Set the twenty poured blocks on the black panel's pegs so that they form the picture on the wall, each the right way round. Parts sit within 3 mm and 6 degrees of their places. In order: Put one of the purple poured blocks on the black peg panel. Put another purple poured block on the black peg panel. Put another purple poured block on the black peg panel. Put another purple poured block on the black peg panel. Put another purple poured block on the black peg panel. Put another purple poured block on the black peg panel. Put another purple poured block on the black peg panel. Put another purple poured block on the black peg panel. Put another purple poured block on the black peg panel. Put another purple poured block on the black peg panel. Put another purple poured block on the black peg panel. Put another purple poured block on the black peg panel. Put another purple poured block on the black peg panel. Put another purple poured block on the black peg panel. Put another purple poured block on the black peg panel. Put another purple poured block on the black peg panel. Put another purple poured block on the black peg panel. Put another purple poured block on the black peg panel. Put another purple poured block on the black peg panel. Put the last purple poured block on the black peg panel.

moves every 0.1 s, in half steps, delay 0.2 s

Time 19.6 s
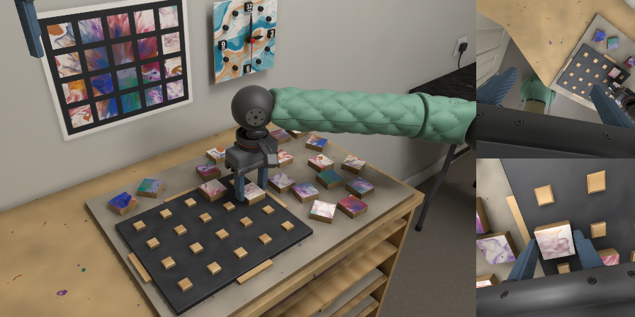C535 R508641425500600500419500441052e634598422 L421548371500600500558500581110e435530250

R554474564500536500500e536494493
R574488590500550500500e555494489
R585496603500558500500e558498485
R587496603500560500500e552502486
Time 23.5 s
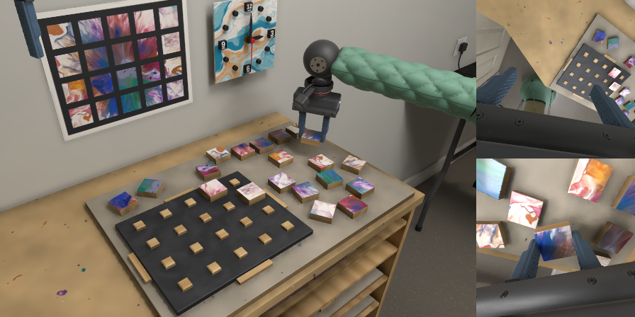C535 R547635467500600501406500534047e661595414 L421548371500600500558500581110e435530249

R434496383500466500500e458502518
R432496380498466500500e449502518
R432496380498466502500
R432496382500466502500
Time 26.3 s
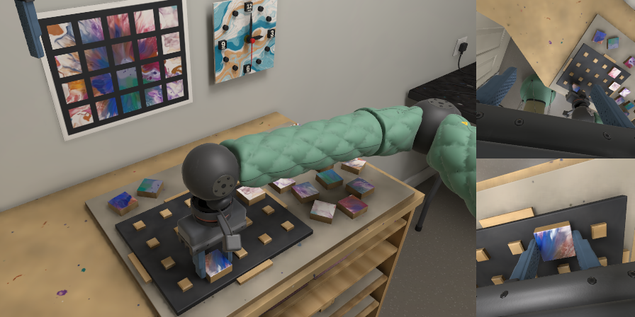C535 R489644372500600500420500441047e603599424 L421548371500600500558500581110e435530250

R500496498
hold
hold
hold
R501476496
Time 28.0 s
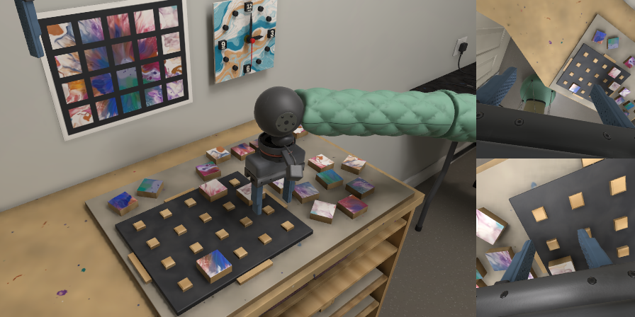C535 R523635410500600500412500452064e648595419 L421548371500600500558500581110e435530249

R575508582502508498500
R557514562502506498500
R535516538
R515510515500502500500
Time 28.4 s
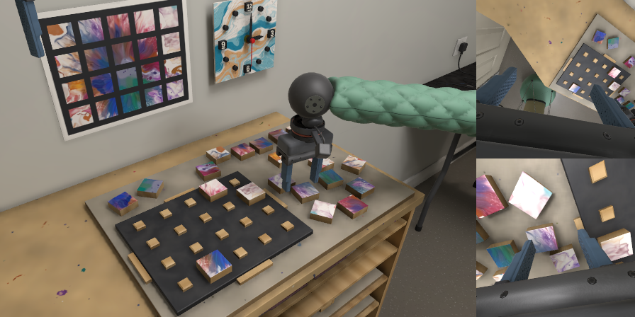C535 R537637426500600500410500457064e661595414 L421548371500600500558500581110e435530250

hold
hold
hold
hold
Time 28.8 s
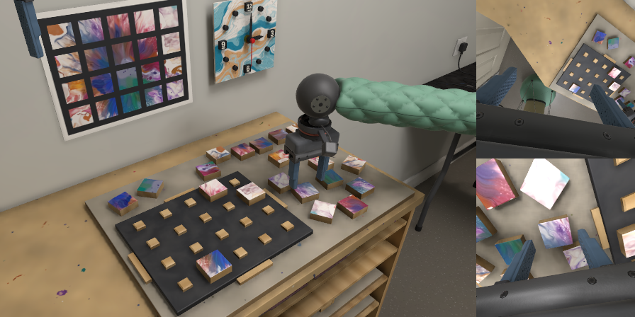C535 R541639429500600500409500458064e665596412 L421548371500600500558500581110e435530250

R500518498
R498536498
R500540498
R501528496502500500476
R501514496
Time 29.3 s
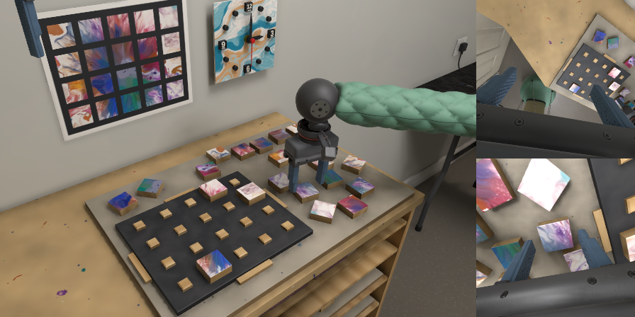C535 R540643429500600500409500458064e666596412 L421548371500600500558500581110e435530250

hold
hold
R500494498
R500474498
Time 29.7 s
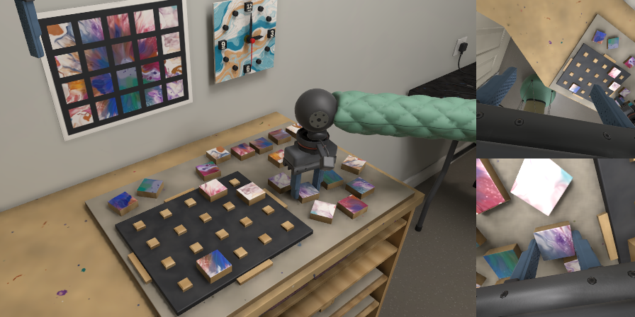C535 R540647429500600500409500458047e666597412 L421548371500600500558500581110e435530250

R496452497500504500504
R485440493500516500500
R470444488500532500500
R444460483500558500500e433496527
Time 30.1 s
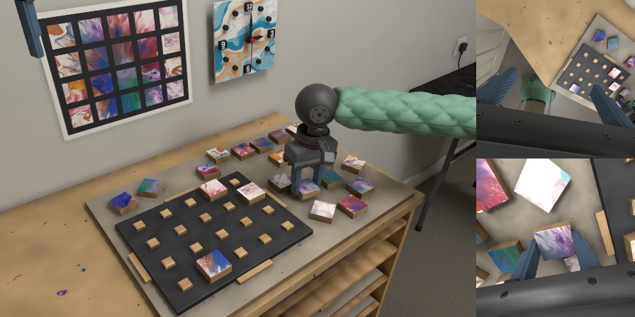C535 R540643429500600500409500459047e665596412 L421548371500600500558500581110e435530250

R423480476500582498500e416498534
R411492474500594498500e402500533
R411496474500596500500
R412496472500596502500
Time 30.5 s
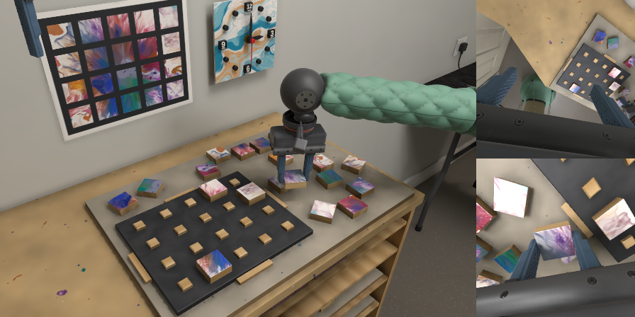C535 R527636426501600500400501504047e650595418 L421548371500600500558500581110e435530250

R410496472502598500500
R412494472502596500500e400504519
R408496471500600500500e397500516
R410496472500598500500e400500513
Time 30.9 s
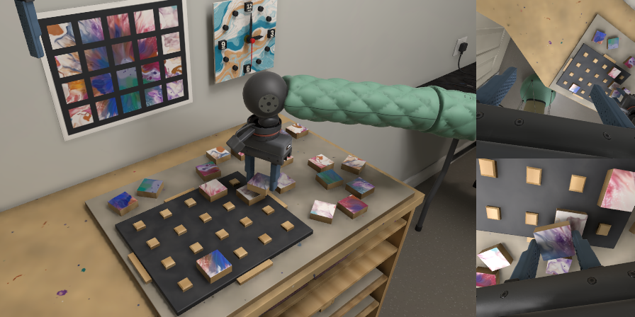C535 R512636422501600500419501559047e637596422 L421548371500600500558500581110e435530249

R411496474500598500500
R411496474502598500500
R410496472502600502500
R412496472502596502500e400500498
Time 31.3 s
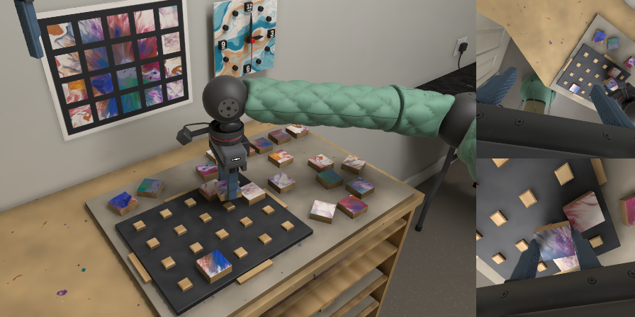C535 R493636417501600499476501597047e618596424 L421548371500600500558500581110e435531250

R410496472500598500500
R417500475500590500500
R425508477500582500500
R444512483502562502500
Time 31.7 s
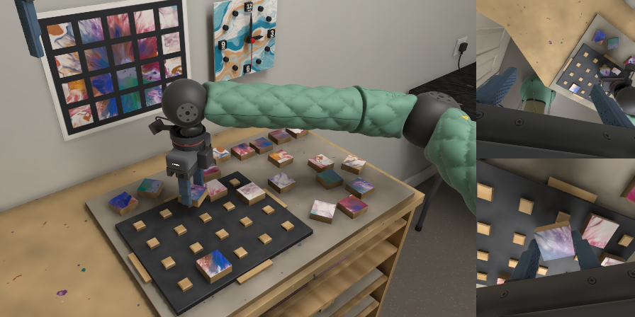C535 R474635412501600499544500590047e599595424 L421548371500600500558500581110e435530250

R466512487502538502500
R487506493500520502500
R497500495
hold
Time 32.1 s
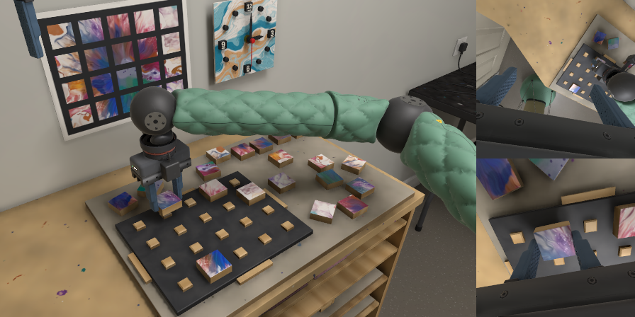C535 R462638409500600500578500562047e587597423 L421548371500600500558500581110e435530250

hold
R500506498502498498500
R500516498e486508497
R500520498e488508498
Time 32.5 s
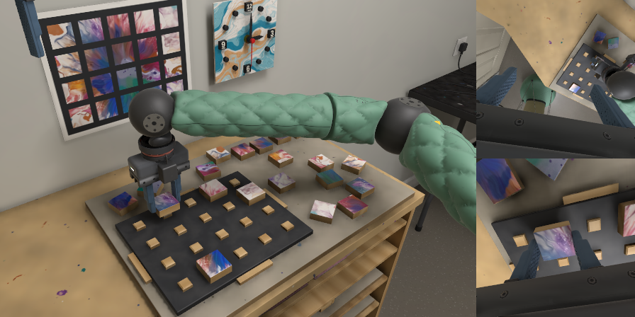C535 R461639409500600499580501560047e587598423 L421548371500600500558500581110e435530250

R500518498
R500514498
R500510498502500500510
R500502498502500500505
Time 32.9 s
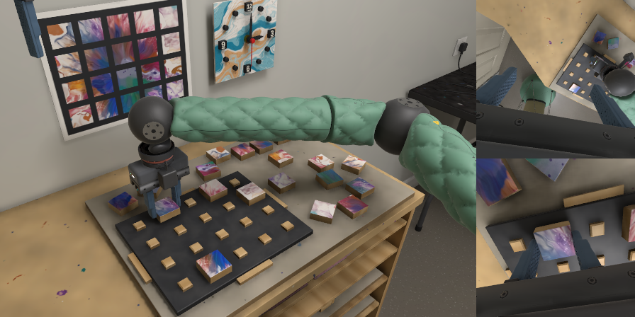C535 R461644409500600500580500560047e587598423 L421548371500600500558500581110e435530249

hold
hold
R501496496
R501496496
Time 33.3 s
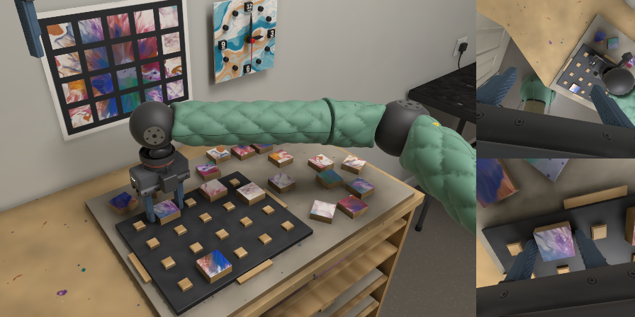C535 R461645409500600501580499560052e587599423 L421548371500600500558500581110e435530250

hold
hold
R501474496498500500500
R498454500498502500512
R491448513500514502500
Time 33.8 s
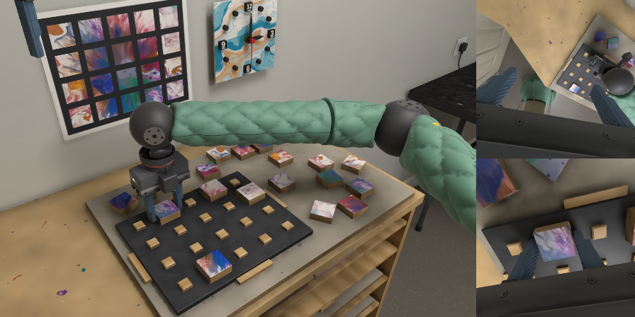C535 R461644409500600500580500560052e587598423 L421548371500600500558500581110e435530249

R484458529500532500500
R471474555500560500500e460490494
R458490575500580500500
R455502583500586500500
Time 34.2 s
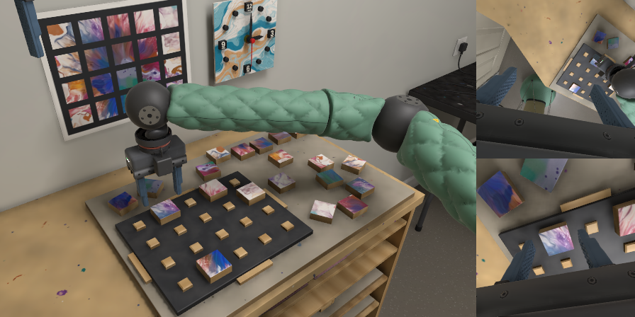C535 R459636413500600499588500547064e585596422 L421548371500600500558500581110e435530249

R458510577500582500500
R470514557502562500500
R483516533502538500500
R493510515502520500500
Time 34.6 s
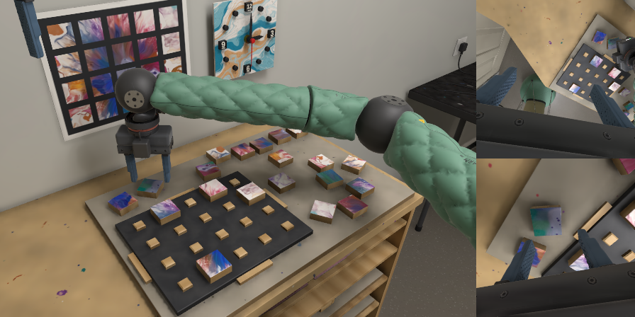C535 R450637430500600499600500492064e577595421 L421548371500600500558500581110e435530250

Re483504495
hold
hold
R499516496502498500500
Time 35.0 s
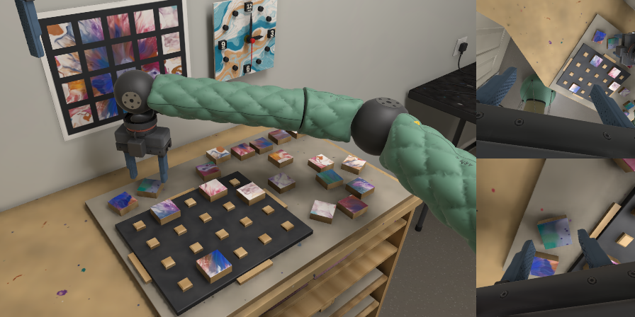C535 R449639433500600499598500479064e575596420 L421548371500600500558500581110e435530249

R499534496502496500500
R499540496
R501526496500500500476
R501510496500500500500
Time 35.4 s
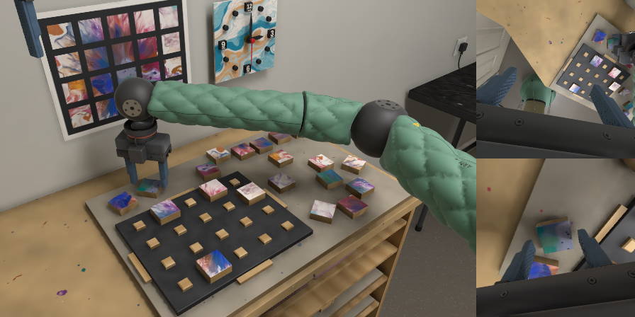C535 R449645433500600500598500481064e575599420 L421548371500600500558500581110e435530249

hold
hold
R501494496
R500474498
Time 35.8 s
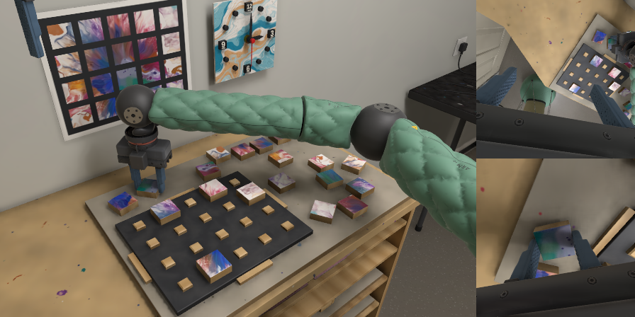C535 R449647433500600500598500481047e575599420 L421548371500600500558500581110e435530249

R503452496500498500504
R510440490500486500500e490478498
R521444478500470500500
R536460464500444500500
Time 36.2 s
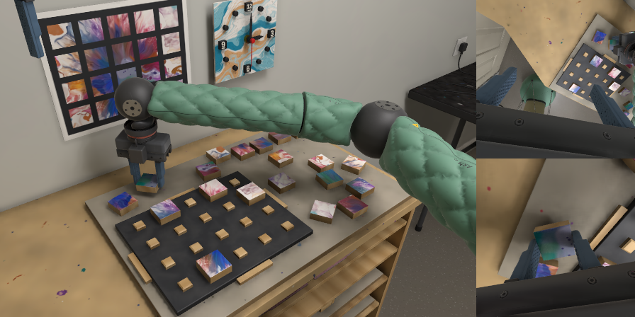C535 R449640432500600500599500484047e576596420 L421548371500600500558500581110e435530249

R550478455500424500500
R555492450500414500500e539506510
R560496447500410500500e541504508
R558496444498408500500e539504508
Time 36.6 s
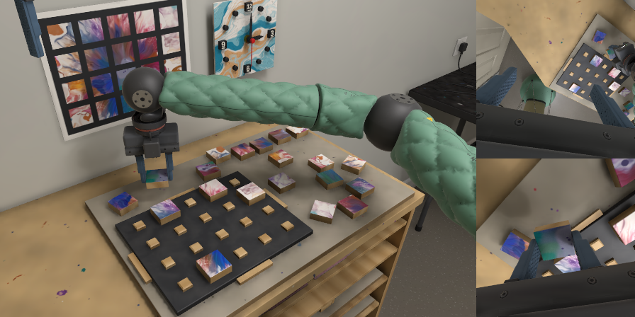C535 R457635426500600501597500524047e581595422 L421548371500600500558500581110e435530249

R558496444498408500500
R556496446500410500500
R558498444500410498500
R560498445500408498500e536508503
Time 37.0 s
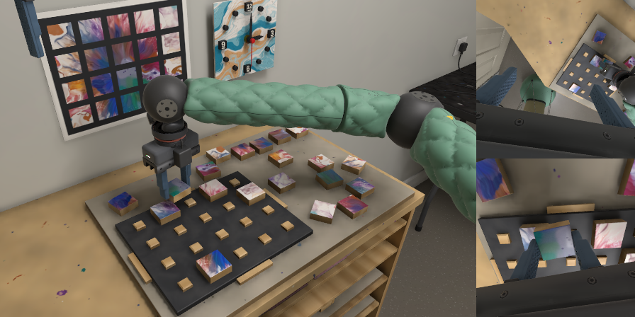C535 R468635415499600500563501577047e593595423 L421548371500600500558500581110e435530249

R558496446498408498500e536504503
R558496446498410500500e536502503
R558500446500410500500
R553502449500416500500
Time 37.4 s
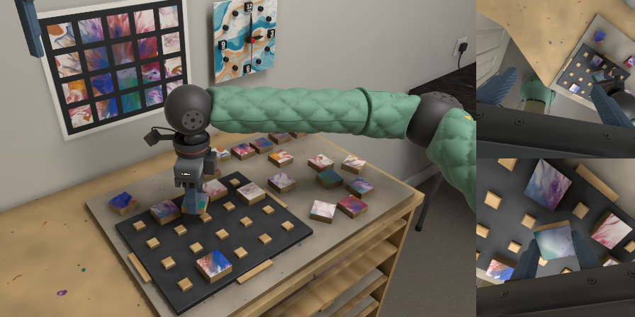C535 R480635404500600500504500600047e603595424 L421548371500600500558500581110e435530249

R548504455500426500500
R536510464500444498500
R523512478500464498500
R509510487498482500500
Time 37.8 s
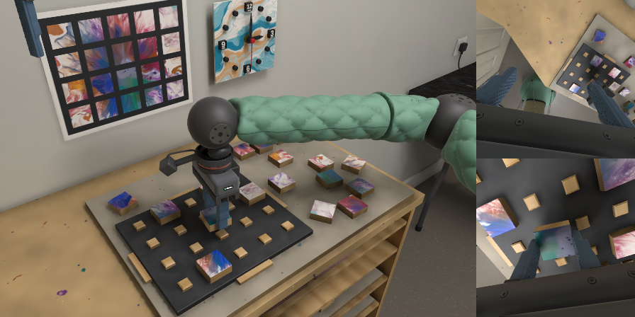C535 R491637394500600500447500585047e613597424 L421548371500600500558500581110e435530250

R503502495
R501496496500500500500
hold
R500498498
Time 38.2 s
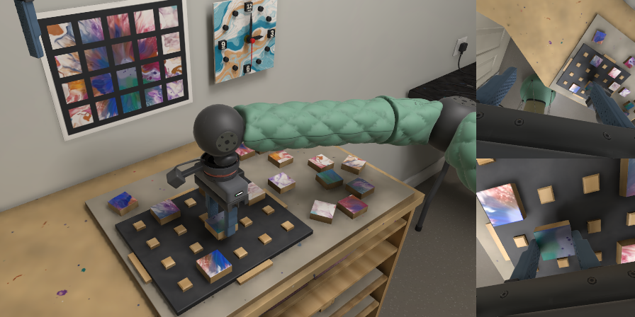C535 R492639393500600499440501580047e614598424 L421548371500600500558500581110e435530250

R502506500502500500500
R502516500
R502518498
R500518498e492506498
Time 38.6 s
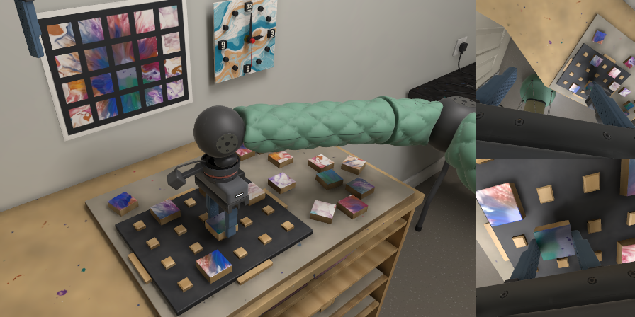C535 R492640393500600500440500580047e614598424 L421548371500600500558500581110e435530250

R500514498 Le504508519
R501510496502500500510e492502500
R501508496502500500505 Le509520524
R500498498500500500500e492498500
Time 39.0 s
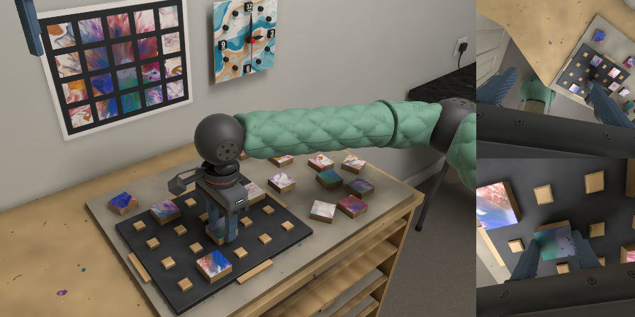C535 R493644393500600500440500580047e614599424 L421549371500600500558500581110e435530250

Re490508500 Le502506519
hold
hold
R501498496
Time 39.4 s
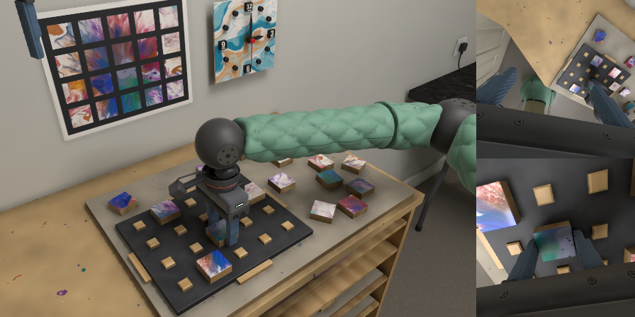C535 R493645393500600500440500580052e614599424 L421548371500600500558500581110e435531250

hold
hold
R501474496
R502454498500500500512
R512448513
